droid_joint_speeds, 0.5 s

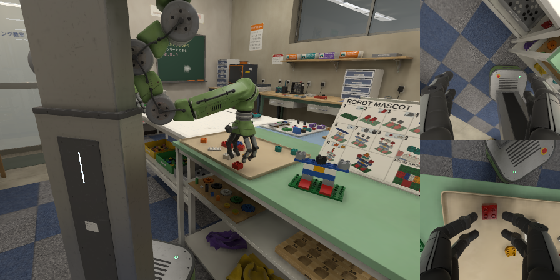R joints 62 -53 62 98 127 138 8, 188 -401 49, -1 1 -100, 54 84 0, 42, tips 18 -29 146, 18 29 146, -18 29 146, -18 -29 146. L joints 6 -45 93 69 71 -160 155, 396 231 157, 0 0 -100, 0 -100 0, 126, tips 18 74 147, 18 -74 147, -18 -74 147, -18 74 147. Torso joints 659. Base. Camera -630 -495 369, 92 25 -30, 27 -96 1

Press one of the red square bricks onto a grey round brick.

[0.01, 0.09, -0.18, 0.00, 0.12, -0.17, 0.12, 0.86, 0.000, 0.020, -0.003, 0.000, -0.026, -0.003, 0.000, -0.025, -0.003, 0.000, 0.025, -0.003, 0.00, 0.00, 0.00, 0.00, 0.00, 0.00, 0.00, 0.00, 0.000, 0.000, 0.000, 0.000, 0.000, 0.000, 0.000, 0.000, 0.000, 0.000, 0.000, 0.000, 0.000, 0.000, 0.000, 0.000]
